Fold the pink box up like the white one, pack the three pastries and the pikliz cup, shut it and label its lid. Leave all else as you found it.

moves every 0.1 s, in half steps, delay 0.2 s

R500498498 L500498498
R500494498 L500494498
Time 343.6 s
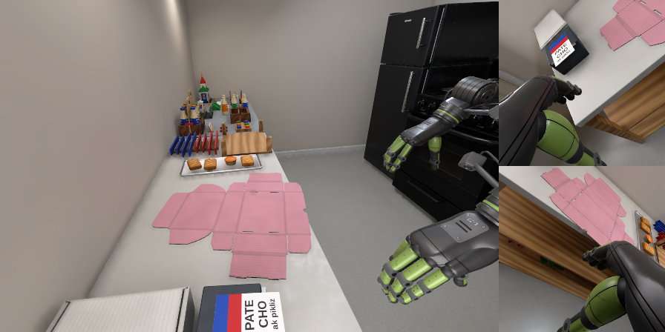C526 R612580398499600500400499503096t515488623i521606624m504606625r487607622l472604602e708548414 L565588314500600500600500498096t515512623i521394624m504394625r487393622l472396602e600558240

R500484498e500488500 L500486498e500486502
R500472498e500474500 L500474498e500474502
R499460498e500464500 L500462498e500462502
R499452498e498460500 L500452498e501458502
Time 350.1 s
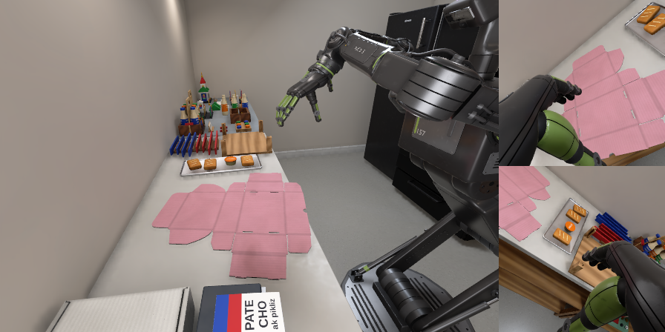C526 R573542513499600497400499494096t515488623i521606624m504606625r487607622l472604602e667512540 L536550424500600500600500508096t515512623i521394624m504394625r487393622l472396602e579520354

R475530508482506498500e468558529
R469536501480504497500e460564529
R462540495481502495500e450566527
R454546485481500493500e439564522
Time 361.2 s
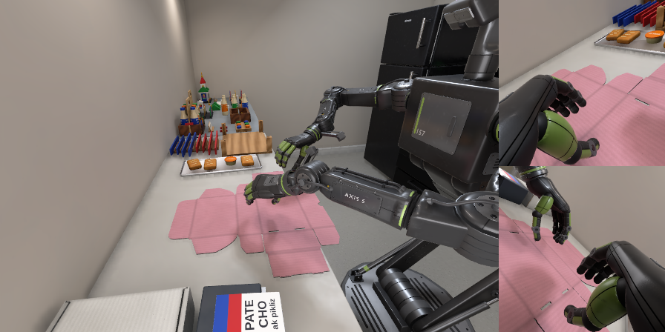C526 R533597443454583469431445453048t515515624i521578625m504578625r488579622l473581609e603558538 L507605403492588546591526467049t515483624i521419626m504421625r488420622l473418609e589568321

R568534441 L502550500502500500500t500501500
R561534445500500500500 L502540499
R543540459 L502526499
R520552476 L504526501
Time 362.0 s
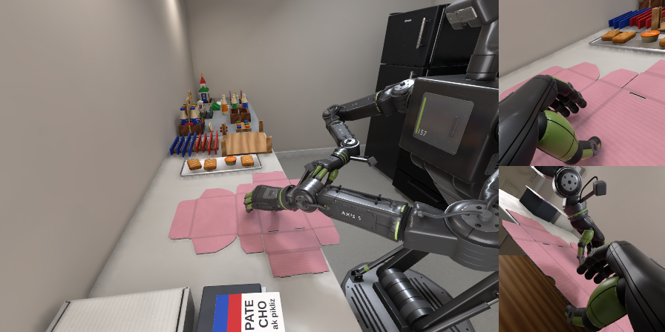C526 R553613424451579464437439453048t515515624i521578625m504578625r488579622l473581609e600578529 L506614405491586551590529467047t519483624i521420626m504421625r488420622l473418609e589573324

R464496497e487494493 Lt493506501
R482496500e493496496 L503524503t493506501
Lt492506500
Lt492507500
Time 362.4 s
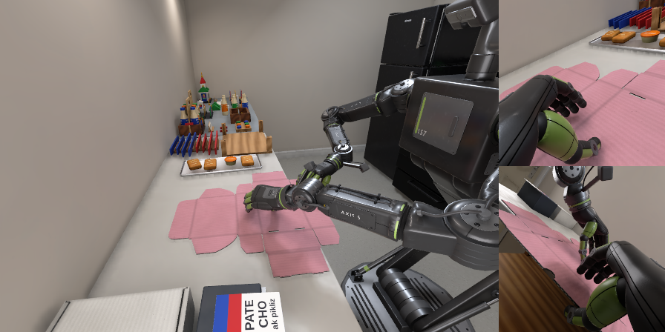C526 R547617424451579463437439453048t515515624i521578625m504578625r488579622l473581609e598578527 L506614406491586551590529466048t518483624i521420626m504421625r488420622l473418609e589573324

Lt492507500
Rt499502500 Lt492507500
R498500501t499502501 Lt491508500
R496502501t498502501
hold
Rt498502500 Lt491509500
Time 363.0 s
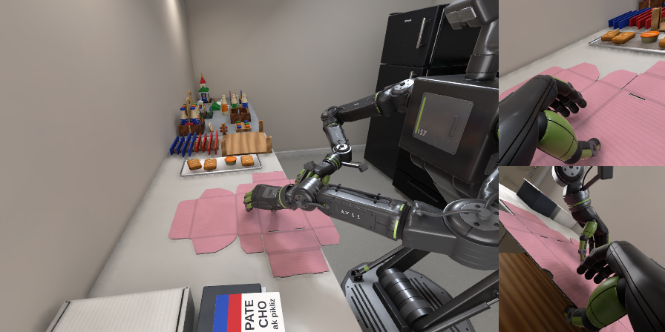C526 R546617424451579463437439453049t516515624i521578625m504578625r488579622l473581609e598578527 L506614406491586551590529467049t517484624i521420626m504421625r488420622l473418609e589573324

hold
Rt498503499 Lt491509500
R496496501 Lt491510500
R496482501
R494464501 Lt490510499
R492454500t498503500
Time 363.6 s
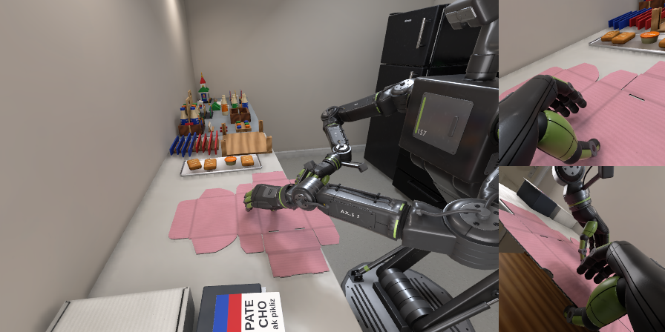C526 R546617424451579463437439453048t515515624i521578625m504578625r488579622l473581609e598578527 L506613406491586551590529467049t516484625i521420626m504421625r488420622l473418609e589573324

R488450499
R480448497 Lt490511499
R470450497t498505499e479462501
R462458497t498506499e477464494
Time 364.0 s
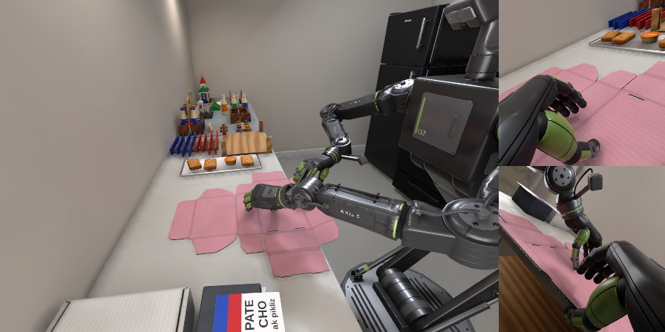C526 R545609424451579463437439453050t515513625i521578625m504578625r488579622l473581609e596574528 L506613406491586551590529467049t516485624i521420626m504421625r488420622l473418609e589573324

R453466497e479472493
R448476495t499510499e480480489 Lt490512500
R446486495e481486485 L505526497t490513500
R448498495t499512499e483492485 Lt490514500
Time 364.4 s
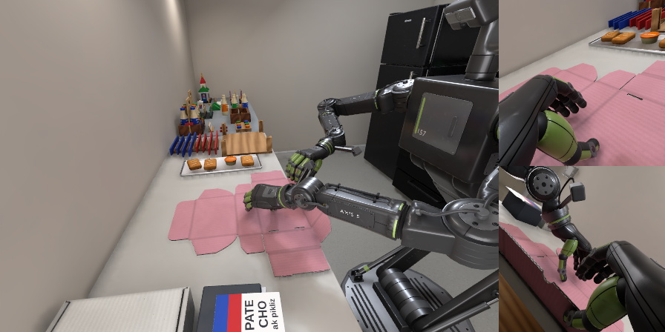C526 R537600423451579463437439453053t514510624i521578625m504578625r488579622l473581609e592568527 L506613406491586551590529467048t515484624i521420626m504421625r488420622l473418609e589573324

R452508494t499512499
R458518496t499512499 Lt491516500
R462522497
R472524497t499508500 Lt492517499
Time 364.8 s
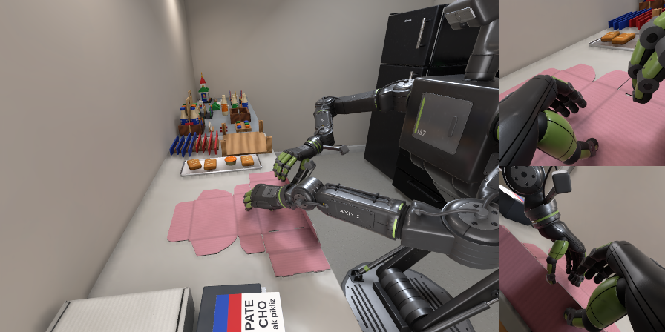C526 R526599422451579463436439453050t515513624i521578625m504578625r488579622l473581609e588566524 L506613407491586551589530467047t514482624i521420626m504421625r488420622l473418609e589573325

R480522497t499505500
R488518499t499504500 Lt492518499
Rt498502500 Lt493519499
R492514498t498500500 Lt495520499
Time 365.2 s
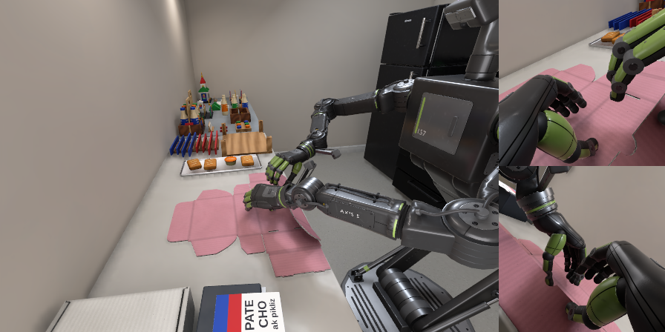C526 R521602422451579463437438453043t515520624i521578625m504578625r488579622l473581609e587567521 L506613406490586551589530467047t514482624i521420626m504421625r488420622l473418609e589573325

Rt498498500 Lt495521499
R494514499t498497500 Lt496521499
Rt498497501 L498500500500500500500t496522499
Rt498496501 Lt497522499
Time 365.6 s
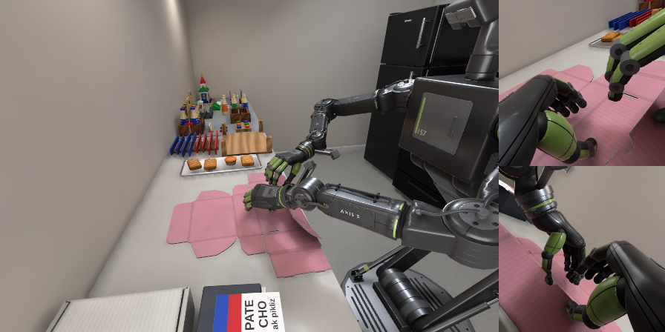C526 R520602422451579463437438453042t515521624i521578625m504578625r488579622l473581609e586568521 L506613406490586551589530467047t513482624i521420626m504421625r488420622l473418609e589573325

Rt498495501
Rt498493501 Lt499509499
Rt498492501 Lt500506499
Rt498491501 L500498498t501504499
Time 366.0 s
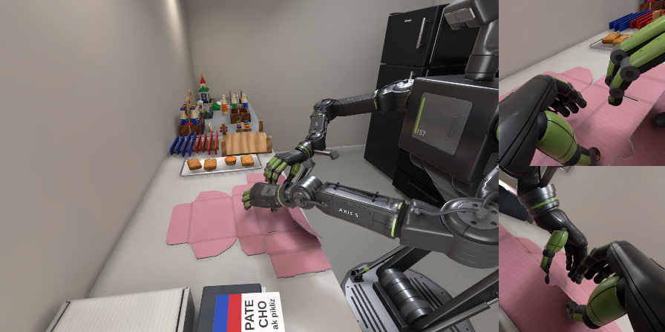C526 R520602422451579463437438453042t515521624i521578625m504578625r488579622l473581609e586568521 L505612406490585551589530467059t512494624i521420626m504421625r488420622l473418609e589573325

Rt498491501 Lt501502500
Rt498490501 Lt501498500
Rt498490500 L502498500t502492501
Rt498490500 Lt502491501
Rt499490500
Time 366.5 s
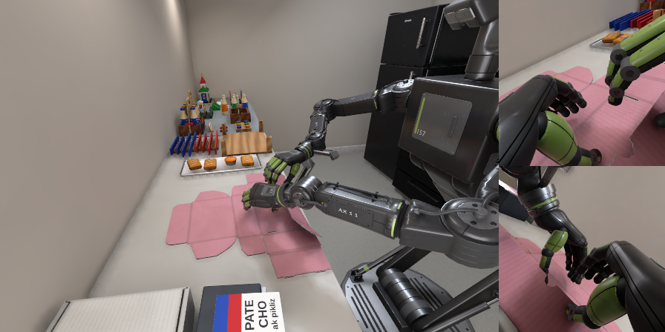C526 R519602421451579463437438453045t515519624i521578625m504578625r488579622l473581609e586568521 L505612406490586551589530467060t513495624i521420626m504421625r488420622l473418609e589573325

R505508503 Lt501504500i500492500m500492500r500492500l500493500
R517494508500494500500 Lt500510500i500488500m500488500r500488500l500489499
R530478512500490500500
R549472510500492500500
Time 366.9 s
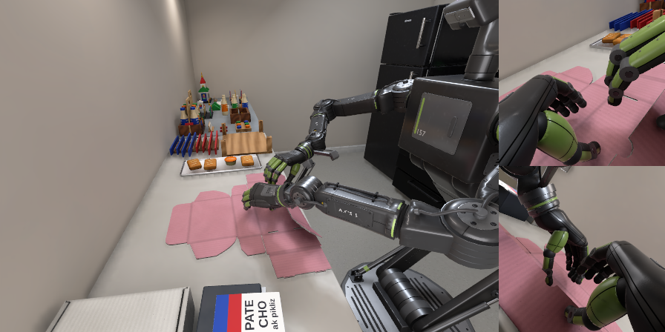C526 R520602421451579463437438453049t515514624i521578625m504578625r488579622l473581609e586568521 L505612406490586551589530467055t515488625i521418626m504419625r488418622l472415609e589573325

R562474509t499500500 Lt500503500
R565468514t500503500
R559462519500500498500t501506500 Lt500502500
R536468528496502491500t501506500
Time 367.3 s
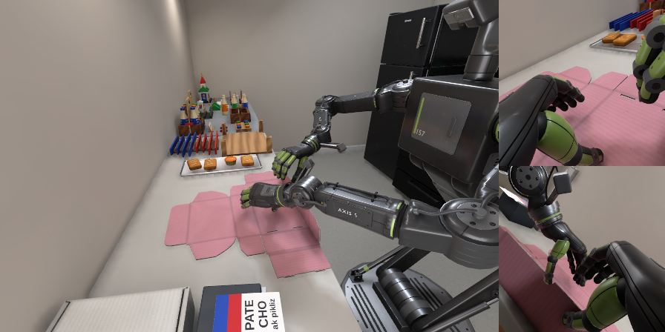C526 R529597424452579461439438450056t514508625i521578625m504578625r488579622l473581609e590564527 L505612407490586551589530467073t515497625i521409626m504409625r488408622l472407608e589573325

R512482536492504484500e526466529 L502498499
R500488543490506481500 L505490497499494498500t500501499
R497488547489506479500t500501500 L508480494497490497500
R498488549489506477500 L508476492496492499500t499500500
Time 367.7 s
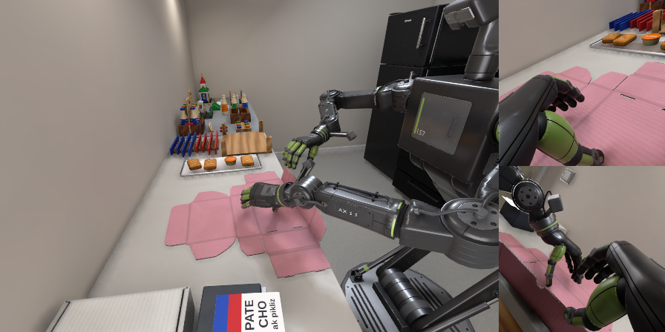C526 R537591430457580459435441453049t515514625i521578625m504578625r488579622l473581609e597559533 L505612406490586551589530467075t515498625i521409626m504409625r488408622l473407608e589573325

R500486551489506477500 L508482494494492499500t500499500
R500486549487508476500 L511490497492492498500
R500488549487508476500 L515496498488492497500t500499500
R500488551489506477500 L520500493483490494500
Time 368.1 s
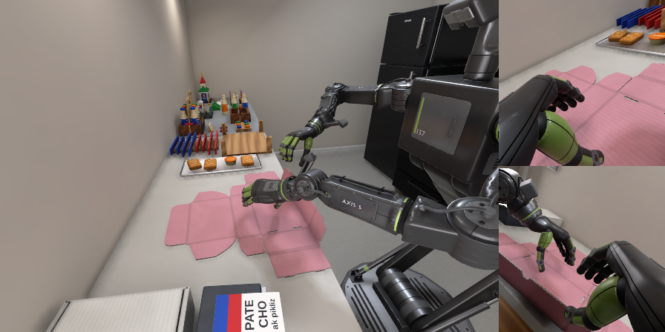C526 R537589440468583454424449461049t515515625i521578625m504578625r488579622l473581609e604552540 L506609405488587547592527472075t515499624i521409626m504409625r488408622l473407608e589571323

R498486551489506477500 L527500492477486492500
R498486549489508477500 L529500491473482491500
R498488549487508476500 L529500491471482491500
R498488549487508476500 L532502489471482491500
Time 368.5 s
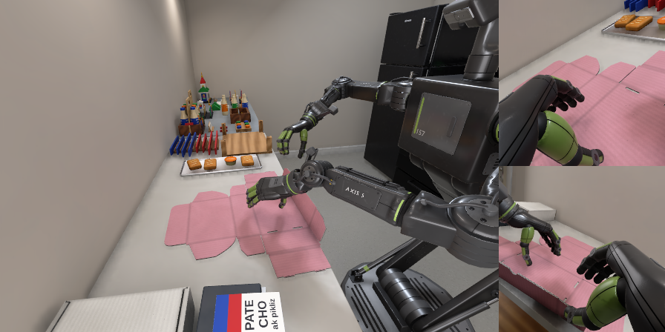C526 R536586452481583447414460469049t515515625i521578625m504578625r488579622l473581609e612546544 L510609403489593535595520477074t515498624i521409626m504409625r488408622l473407608e589570323

R497490545487506476500 L530500489471482491500
R494492540487506476500 L527500490475484492500
R493492537489506477500 L523500491479486493500
R490494531489506477500 L518508492485490494500e487488519
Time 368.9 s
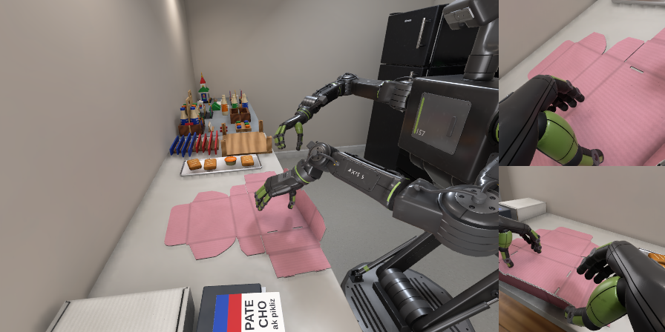C526 R536584462492580440406473478049t515515625i521578625m504578625r488579622l473581609e619544547 L516610401492599513599509488074t515498624i521409626m504409625r488408622l473407608e586566326

R488496524489506479500 L517516496489494495500
R487498517490506481500 L517528498
R486500515490506481500 L520538501
R484500515490506481500e482492491 L523528499
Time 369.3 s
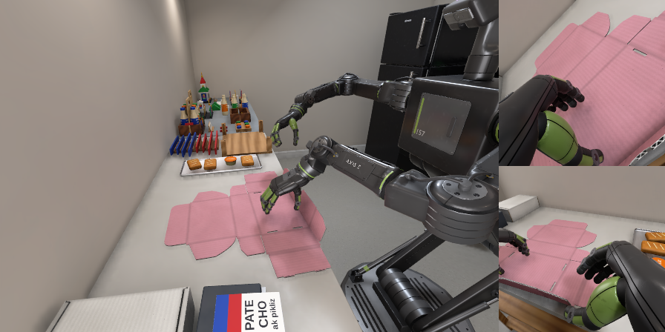C526 R534583470502574433402488484049t515515625i521578625m504578625r488579622l473581609e620544547 L521612399496600501600504495074t515498624i521409626m504409625r488408622l473407608e583564329

R483502512490506481500 L530514497
R481504510490506483500 L542516498498504500500t501503500
R477506509490506481500 L552516498498506500500t501506500
R474508506491506479500 L554516497500508500500t501508500
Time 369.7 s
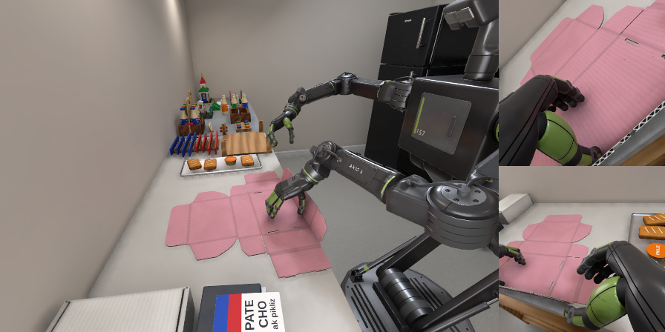C526 R530583473509568427401501489049t515515625i521578625m504578625r488579622l473581609e616543546 L525615400496600501600504495070t514493624i521409626m504409625r488408622l473407608e584567328

R472508505489506479500 L548516496500506502500t501510500e513508481
R470508505489508479500 L534514494498504508500t501509500e510506486
R470508505489508477500 L523512498498502516500
R470510505489506477500 L517512498498500524500t501507500
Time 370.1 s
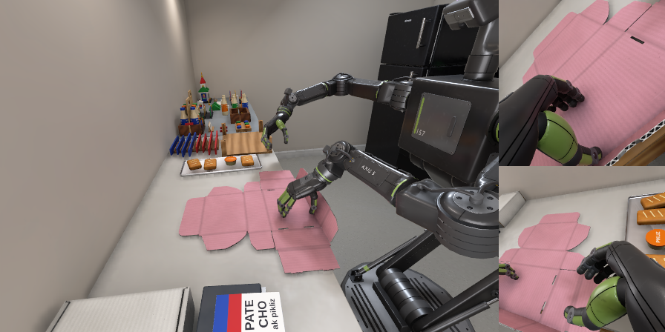C526 R525585475516560421402516492049t515515625i521578625m504578625r488579622l473581609e610543543 L534615400496600501599504491072t514495624i521409626m504409625r488408622l473407608e587568325

R470510505487508476500 L517512498499500529500
R470510505487508476500 L517512498498500533500t501508499
R470508505489508479500 L515512498497500536500t501501500
R470510503489506479500 L513512497497500538500t501494500i500502500m500502500e513528499
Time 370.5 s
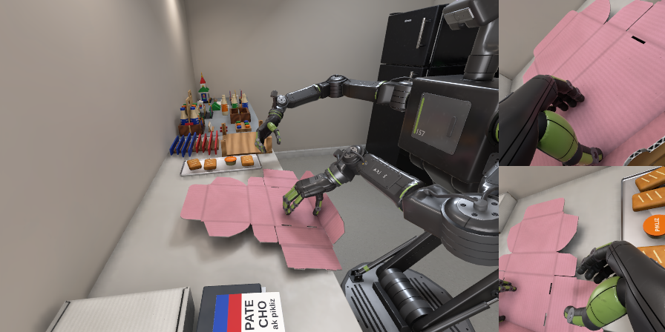C526 R518587476521549415406533495049t515515625i521578625m504578625r488579622l473581609e602545539 L536615400479598499597520490072t515496625i521409626m504409625r488408622l473407608e589570323

R470510503489506477500e465524473 L513510497499500537500t501488500i500505500m500503500e505514503
R470510505489508477500e466532471 L511510497499500537500e514532501
R470512505487508476500e466530469 L507508498499500539500t501492500m500502500e517542504
R472508503489508479500e463526468 L507508498497500538500t501495500m500500501
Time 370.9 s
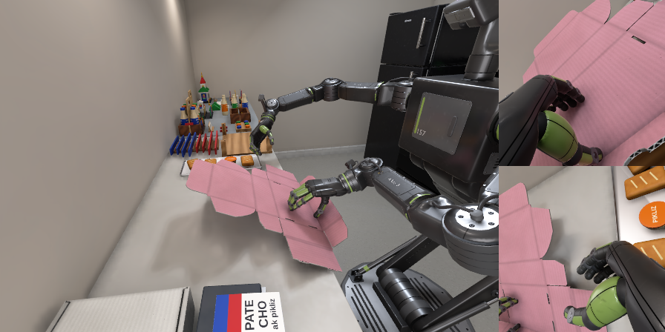C526 R511589477525537410412548496049t515515625i521578625m504578625r488579622l473581609e595548533 L538615400454588497588546489070t514495625i521411626m504410625r488408622l473407608e591574323

R472508503490506481500e465526465 L505506497497500538500t501499500i500499500
R477506502492506484500e471520466 L503506497500500535500t501501500
R483506502493504486500e475516469 L503506497499500531500t500502500i500498500m500498500
R492502500496502491500 Li500498500
